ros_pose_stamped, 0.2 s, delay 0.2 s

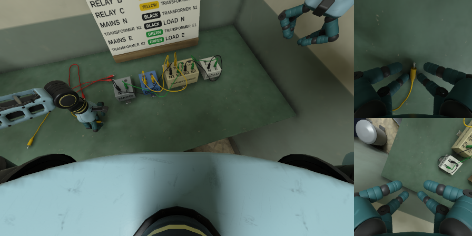R 459 -332 324, 0 0 -100, 68 73 0, 33, tips 19 -24 109, 19 24 109, -19 17 131, -19 -17 131. L 331 355 18, -1 0 -100, -100 -4 1, 32, tips 19 24 109, 19 -24 109, -19 -16 131, -19 16 131. Base. Head 0 68. Camera 110 0 592, 38 0 -93, 0 -100 0
right_pose: {position: {x: 0.4594, y: -0.3324, z: 0.3245}, orientation: {x: -0.366, y: -0.931, z: 0.001, w: 0.000}}
right_gripper: {position: 0.0325}
right_thumb: {thumb_x: 0.0186, thumb_y: -0.0243, thumb_z: 0.1089}
right_index: {index_x: 0.0186, index_y: 0.0244, index_z: 0.1093}
right_middle: {middle_x: -0.0186, middle_y: 0.0167, middle_z: 0.1312}
right_ring: {ring_x: -0.0186, ring_y: -0.0167, ring_z: 0.1311}
left_pose: {position: {x: 0.3307, y: 0.3552, z: 0.0179}, orientation: {x: 0.721, y: -0.693, z: -0.002, w: 0.002}}
left_gripper: {position: 0.0320}
left_thumb: {thumb_x: 0.0186, thumb_y: 0.0239, thumb_z: 0.1094}
left_index: {index_x: 0.0186, index_y: -0.0242, index_z: 0.1092}
left_middle: {middle_x: -0.0186, middle_y: -0.0159, middle_z: 0.1308}
left_ring: {ring_x: -0.0186, ring_y: 0.0158, ring_z: 0.1309}
base: {forward: 0.0000, left: 0.0000, turn_left: 0.000}
head: {pan: 0.001, tilt: 1.180}

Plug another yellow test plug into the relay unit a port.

right_pose: {position: {x: 0.4595, y: -0.3324, z: 0.3244}, orientation: {x: -0.366, y: -0.931, z: 0.001, w: 0.000}}
right_index: {index_x: 0.0186, index_y: 0.0245, index_z: 0.1094}
right_middle: {middle_x: -0.0186, middle_y: 0.0171, middle_z: 0.1312}
right_ring: {ring_x: -0.0186, ring_y: -0.0167, ring_z: 0.1312}
left_pose: {position: {x: 0.3288, y: 0.3591, z: 0.0241}, orientation: {x: 0.700, y: -0.689, z: 0.129, w: 0.137}}
left_gripper: {position: 0.0319}
left_thumb: {thumb_x: 0.0186, thumb_y: 0.0240, thumb_z: 0.1095}
left_index: {index_x: 0.0186, index_y: -0.0244, index_z: 0.1093}
left_middle: {middle_x: -0.0186, middle_y: -0.0162, middle_z: 0.1310}
left_ring: {ring_x: -0.0186, ring_y: 0.0163, ring_z: 0.1311}
base: {forward: -0.0001, left: -0.0001, turn_left: 0.000}
head: {pan: 0.000, tilt: 1.180}
